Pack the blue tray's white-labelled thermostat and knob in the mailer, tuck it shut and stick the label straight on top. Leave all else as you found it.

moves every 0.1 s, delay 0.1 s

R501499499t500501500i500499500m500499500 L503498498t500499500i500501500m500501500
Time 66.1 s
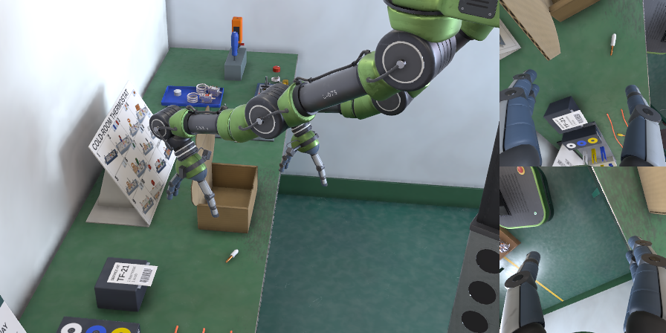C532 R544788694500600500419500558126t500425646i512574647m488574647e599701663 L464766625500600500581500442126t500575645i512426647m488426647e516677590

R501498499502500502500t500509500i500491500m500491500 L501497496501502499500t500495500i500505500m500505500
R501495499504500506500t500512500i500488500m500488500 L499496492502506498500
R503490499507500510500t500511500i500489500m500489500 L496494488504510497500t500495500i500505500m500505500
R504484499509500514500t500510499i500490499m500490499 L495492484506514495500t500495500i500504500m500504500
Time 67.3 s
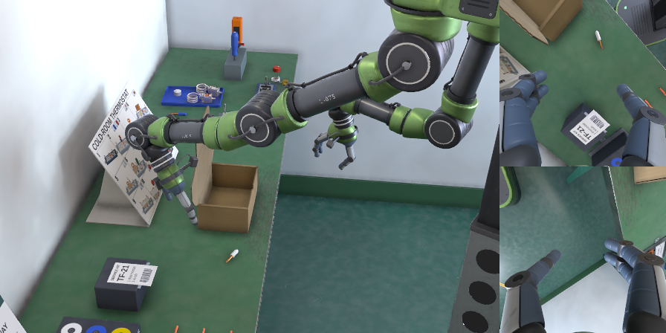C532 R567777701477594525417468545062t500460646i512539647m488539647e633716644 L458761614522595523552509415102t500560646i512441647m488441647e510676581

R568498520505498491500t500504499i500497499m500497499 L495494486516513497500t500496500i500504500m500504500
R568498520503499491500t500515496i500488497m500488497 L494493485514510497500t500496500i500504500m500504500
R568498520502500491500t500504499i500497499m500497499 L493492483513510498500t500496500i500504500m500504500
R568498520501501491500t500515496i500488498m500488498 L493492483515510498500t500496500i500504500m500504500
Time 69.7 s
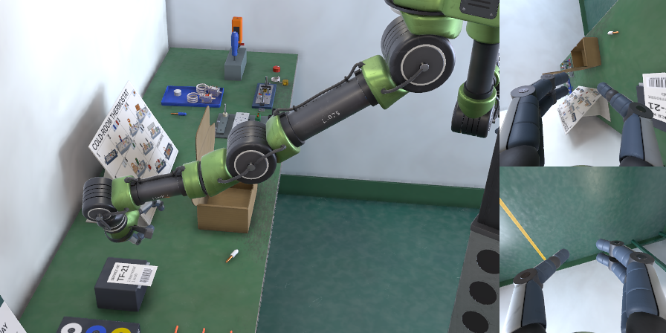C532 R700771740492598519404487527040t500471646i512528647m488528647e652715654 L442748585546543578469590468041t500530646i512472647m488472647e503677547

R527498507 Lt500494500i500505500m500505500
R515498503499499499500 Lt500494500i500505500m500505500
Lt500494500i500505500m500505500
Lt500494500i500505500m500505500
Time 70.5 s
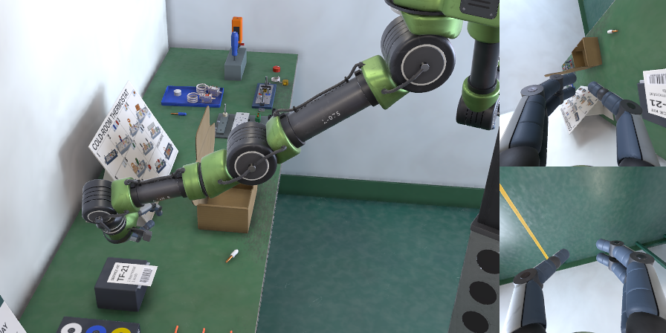C532 R709771743494598516404490525040t500471646i512528647m488528647e657712661 L442748584546543578467590470015t500516646i512483647m488483647e503678547

Lt500494500i500506500m500506500
Lt500494500i500506500m500506500
Lt500494500i500506500m500506500
Li500506500m500506500
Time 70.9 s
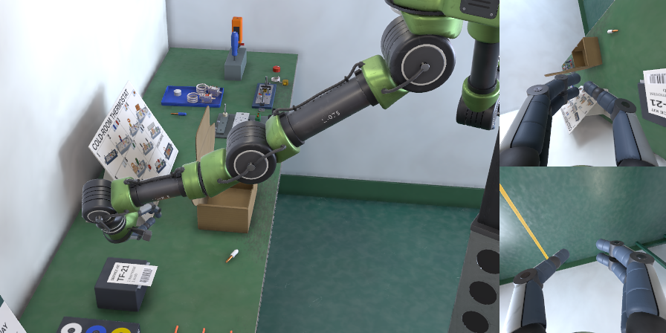C532 R709771743494598516404490525040t500471646i512528647m488528647e657713661 L442748585546543578467590470002t500509646i512489647m488489647e503677547

Li500506500m500506500 B500498502
Lt500493497i500506498m500506498 B500494506
Lt500485491i500512494m500512494 B500488512
Lt500483490i500513493m500513493 B499482517
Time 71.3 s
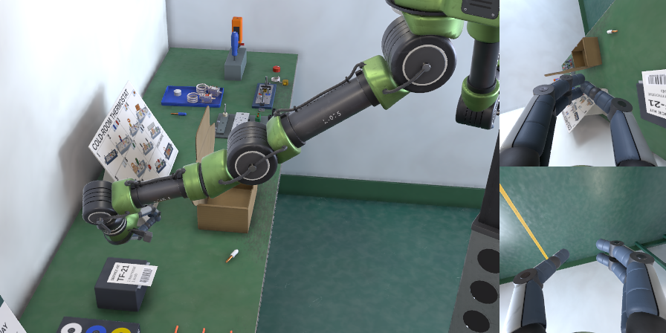C532 R708770744494598516404490524040t500471646i512528647m488528647e657713662 L443748583545543579467590470000t500504645i512495647m488495647e504677547

R502502502 Lt500480488i500516492m500516492 B499477522
Lt500486492i500512494m500512494 B499472527
Lt500493496i500506497m500506497 B500468532
Lt500499500i500501500m500501500 B500463537
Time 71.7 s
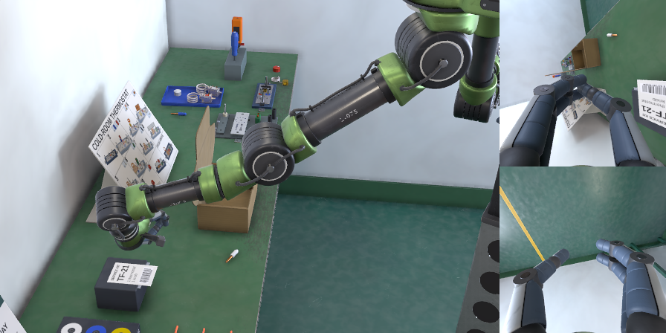C532 R703771758492598516402490518040t500471646i512528647m488528647e657712671 L449748579539543581469590468000t500501643i512497645m488497645e512677546

Lt500502501i500499501m500499501 B500458541
Li500499500m500499500 B500454545
B500450549
B500447553
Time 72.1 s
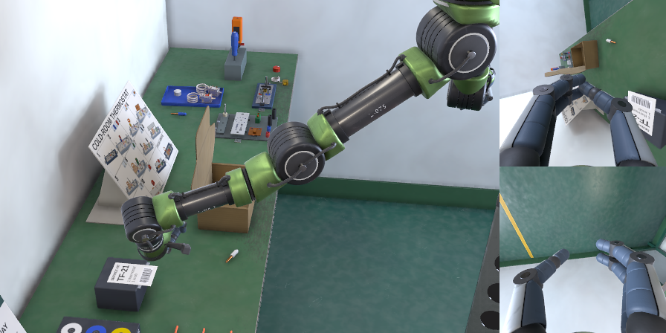C532 R690770780491598515401490506040t500471646i512528647m488528647e656712688 L461748572529543586474590464000t500503644i512495646m488495646e526677547

B500443556
B501440559
B501436562
B501434565
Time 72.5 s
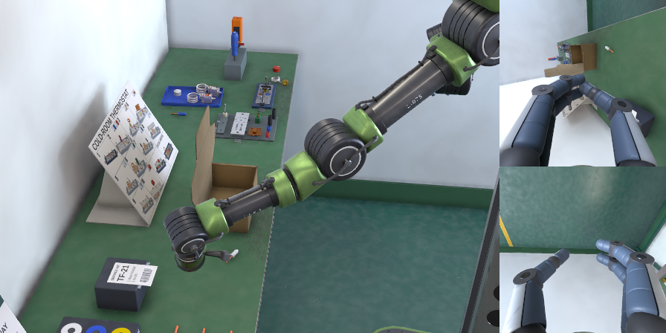C532 R670770808488598513401490489040t500471646i512528647m488528647e651712711 L478748564514543589480590460000t500503644i512495646m488495646e546677550

B501432567
B501430569
B501429571
Li500501500m500501500 B502428572
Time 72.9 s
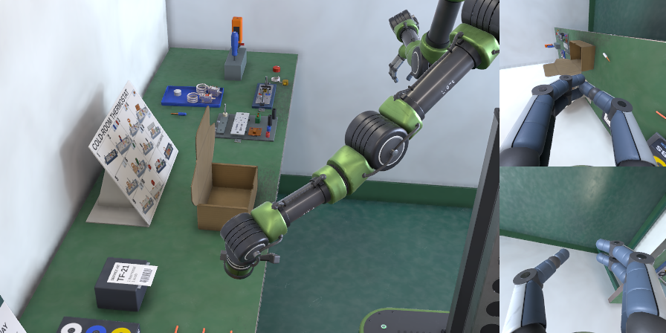C532 R639771836486598510405490470040t500471646i512528647m488528647e641712737 L500748559497543590488590457000t500503644i512495646m488495646e568677559

B502427572
B502426572
B501427572
B501428572
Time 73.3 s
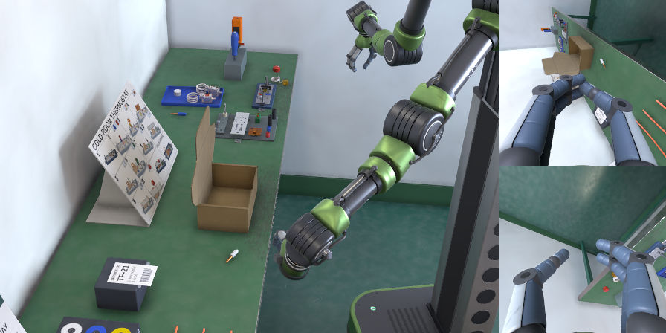C532 R602771859484598507414490451040t500471646i512528647m488528647e624712762 L523748559478543588497590456000t500503644i512495646m488495646e590677573

B501428571
B502429570
L501500500t500499500 B502431568
B501433566
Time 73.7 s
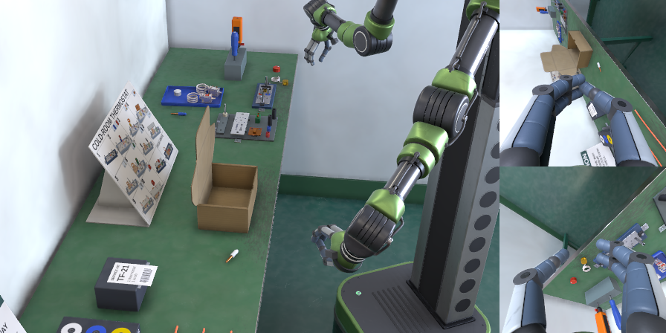C532 R561771873483598504426490434040t500471646i512528647m488528647e603712782 L546748563460543581507590456000t500503644i512495646m488495646e609677591

B501435564
B501438561
B501441558
B500444555
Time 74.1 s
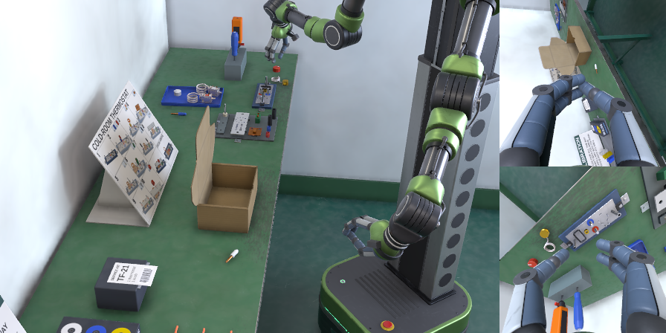C532 R523771879483599500439490421040t500471646i512528647m488528647e580712797 L564748571446543572515590458000t500503644i512495646m488495646e622677610

B500448552
Li500502500m500502500 B500452548
B500456543
Li500502499m500502499 B499460539
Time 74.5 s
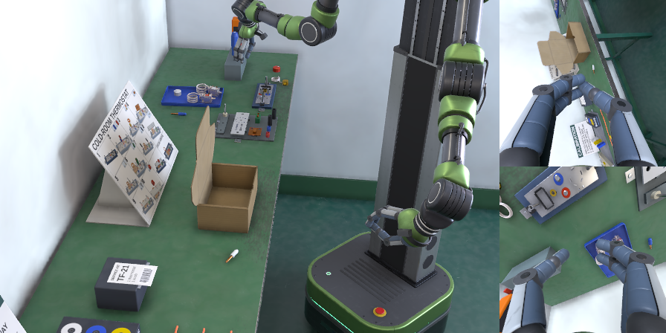C532 R492771878483599498451490413040t500471646i512528647m488528647e560712806 L579748580436543564521590461000t500503644i512495646m488495646e630677627

Li500501499m500501499 B499465535
B500470530
B500475525
B499480520
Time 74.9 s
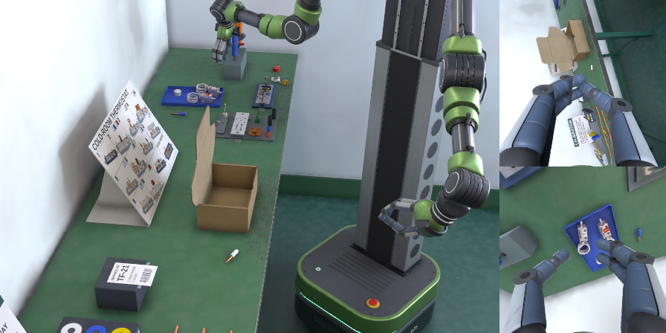C532 R472771875483599496460490409040t500471646i512528647m488528647e545712810 L587748586430543557524589463000t500503644i512495646m488495646e634677639

B499485515
B500490510
hold
hold
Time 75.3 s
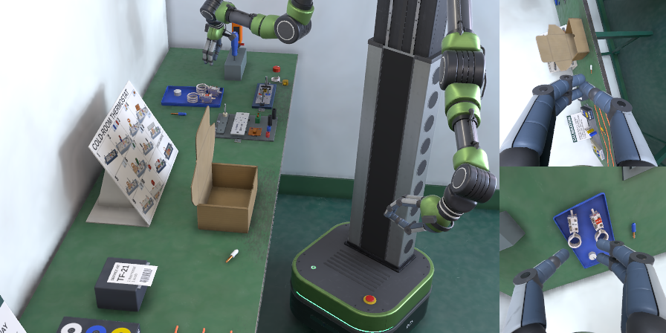C532 R463771873483599496464490407040t500471646i512528647m488528647e539712811 L590748589428543554526590464000t500503644i512495646m488495646e635677645

hold
hold
hold
hold
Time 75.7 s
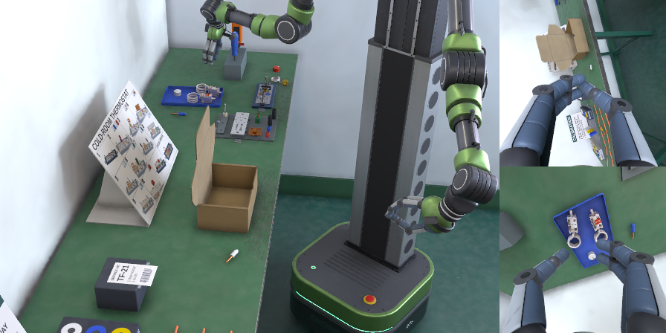C532 R464771872483598496464490407040t500471646i512528647m488528647e539712811 L591748589428543554526590464000t500503644i512495646m488495646e635677645

hold
R500501501 L500500502
R501506501e500507500 L501506501e500505499
R501515500e500515500 L501514501e500514499
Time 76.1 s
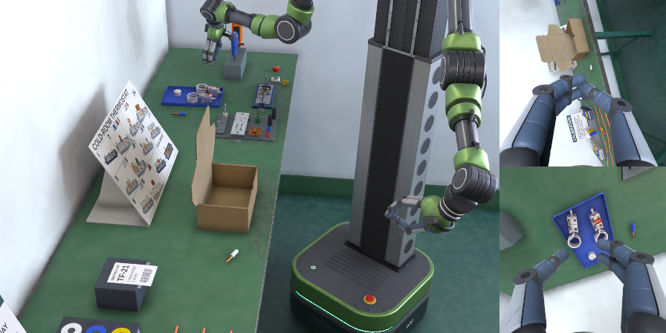C532 R464771872483598496464490407040t500471646i512528647m488528647e539712811 L590748589428543554526590464000t500503644i512495646m488495646e635677645

R501524500e500523500 L501524501e499519497
R501531500e500526500 L501530501e499516493
R500531501e500527500 L501531501e499516493
R500529501e500527500 L501528501e499520496
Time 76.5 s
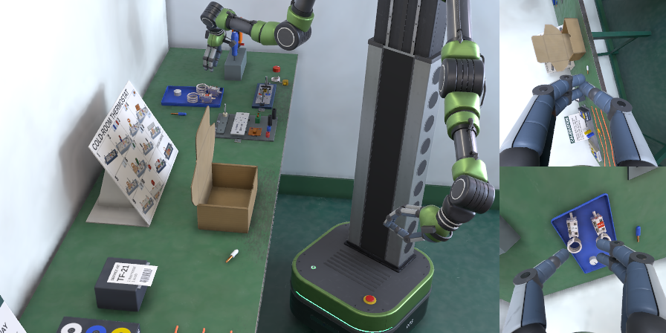C532 R464779872483598496464490407040t500471646i512528647m488528647e539718811 L591756589428543554526590464000t500503644i512495646m488495646e635682645

R500526501e500527500 L501526501e500525499
R501525501e500527500 L501524501e500528501
R501522501e500527500 L501521501e500534505
R501514501e500521500 L501513501e500529506
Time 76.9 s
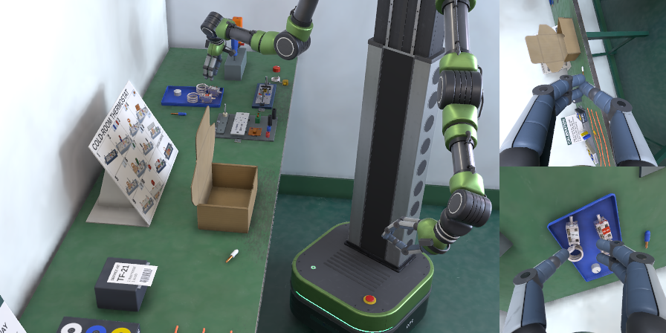C532 R464788872483598496464490407040t500471646i512528647m488528647e539727811 L591766589428543554526590464000t500503644i512495646m488495646e635690644

Le500517504
hold
hold
R502511504
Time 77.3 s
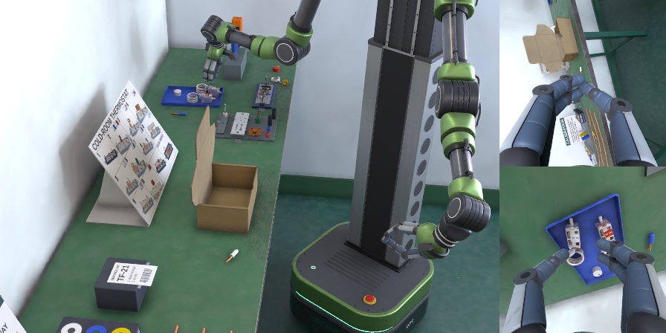C532 R464791872483598496464490407040t500471646i512528647m488528647e539733811 L591768589428543554526590464000t500503644i512495646m488495646e635697645

R503522507
R504533509500501500500
R503537508
R502535506
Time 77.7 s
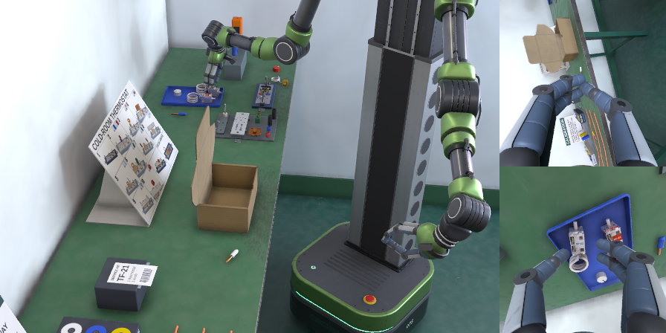C532 R465798874483599496463490408040t500471646i512528647m488528647e538732812 L591768589428543554526590464000t500503644i512495646m488495646e635697645

R501529503
R501518501
hold
hold
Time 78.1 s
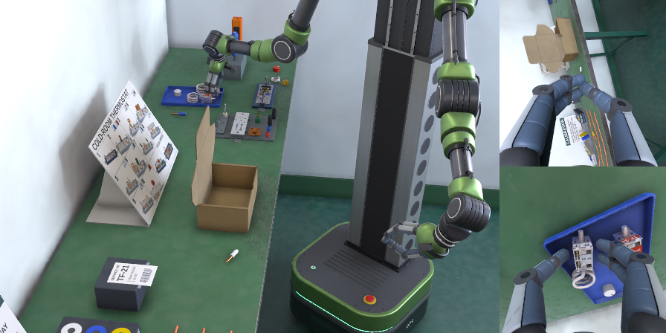C532 R465807875483598496463490408039t500471646i512528647m488528647e537732813 L591768589428543554526590464000t500503644i512495646m488495646e635697645

hold
Rt500504500i500496500m500496500
Rt500505500i500495500m500495500 L500499502
Rt500505500i500495500m500495500
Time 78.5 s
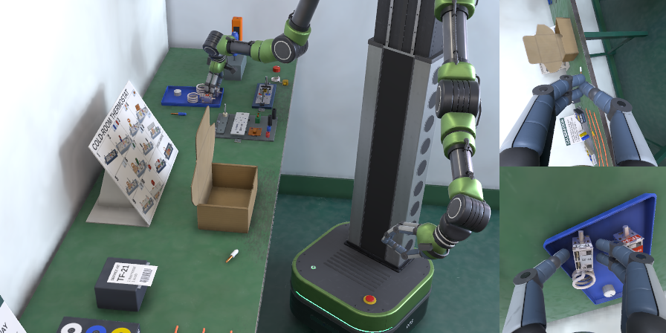C532 R465807875483599496463490408037t500472646i512526647m488526647e537732813 L591768589428543554526590464000t500503644i512495646m488495646e635697645

Rt500505500i500495500m500495500
Rt500505500i500495500m500495500
Rt500505500i500495500m500495500
Rt500505500i500495500m500495500
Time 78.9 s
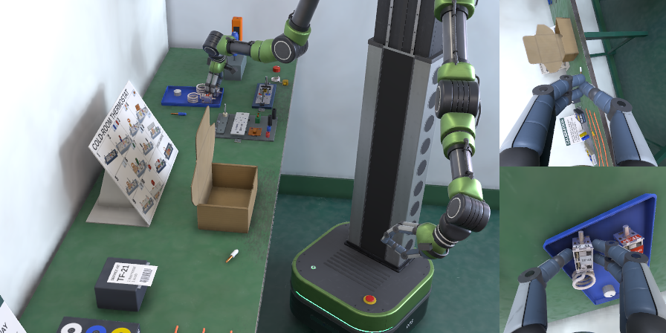C532 R465807875483599496463490408025t500478645i512520647m488521647e537732813 L591768589428543554526590464000t500503644i512495646m488495646e635697645

Rt500501500i500495500m500495500
Rt500501500i500499500m500499500
Rt500507497i500495498m500495498
Rt500514494i500491496m500491496
Rt500517493i500488495m500488495
R500498501
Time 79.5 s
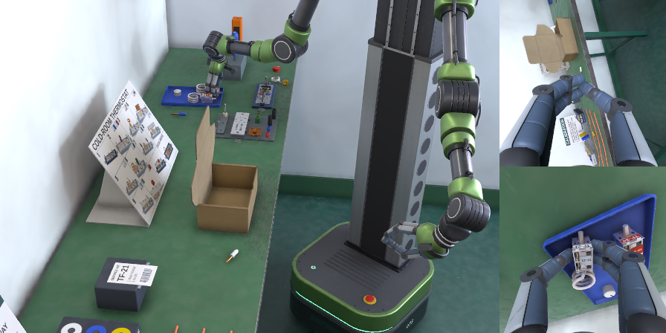C532 R465807875483599496463490408020t500481645i512518646m488518646e537732813 L591768589428543554526590464000t500503644i512495646m488495646e635697645

R500487501i500488496
R500474500
R502459495500499500500
R505450488500497500500
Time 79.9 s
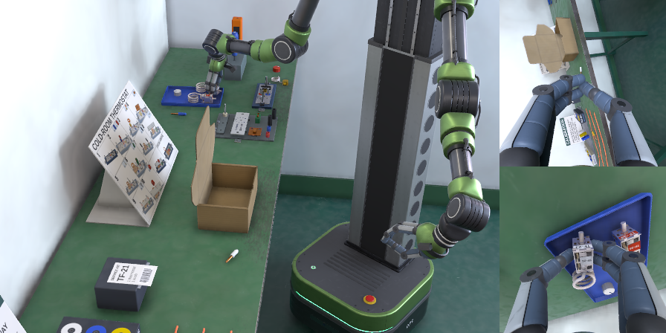C532 R465804875483598496463490408019t500481645i512518646m488518646e537732813 L590768589428543554526590464000t500503644i512495646m488495646e635697645

R510451471500493500500
R515459456500489500500
R519469443499486500500
R521476437499485500500
